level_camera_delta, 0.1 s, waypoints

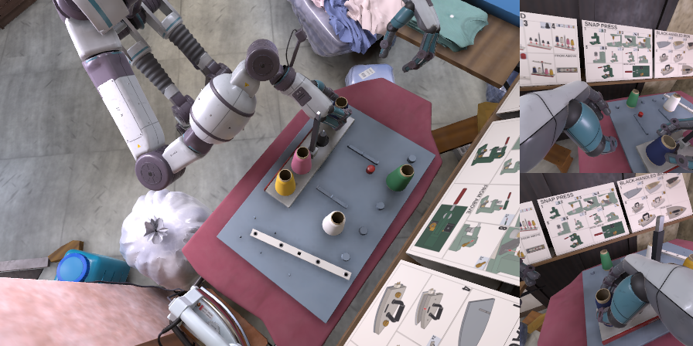R 153 816 484, 64 73 25, 35 1 -94, 37, tips 21 27 154, 34 84 155, 9 86 155. L 304 753 584, -38 80 -46, -77 0 64, 49, tips 22 -23 153, 34 -93 154, 9 -93 155. Base. Camera 1736, -7 94 34, 100 8 0

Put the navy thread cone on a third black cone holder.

R500499500499500500507t500496500i500506500m500506500 L500500499500499500508t500504500i500496500m500497500 B500500500
